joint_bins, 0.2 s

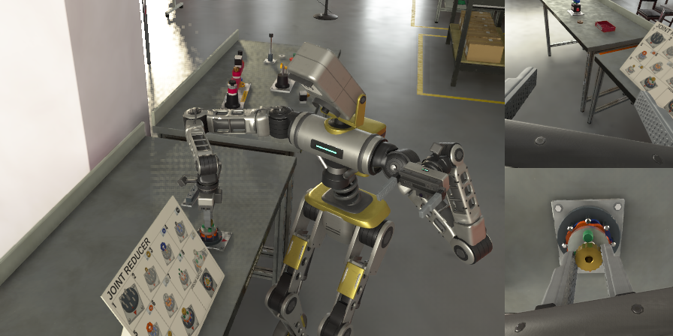R joints 80 62 -85 118 -96 89 109, 386 -253 898, 0 -1 -100, -81 -59 0, 28. L joints 16 58 53 143 -101 96 18, 342 357 1210, 95 -11 -29, -14 -98 -10, 110. Torso joints 386. Base. Camera 1437 781 1951, -67 -54 -50, -64 77 2

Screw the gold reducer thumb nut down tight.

124 128 133 128 127 130 213 51 128 128 128 128 128 128 128 255 128 128 128 128
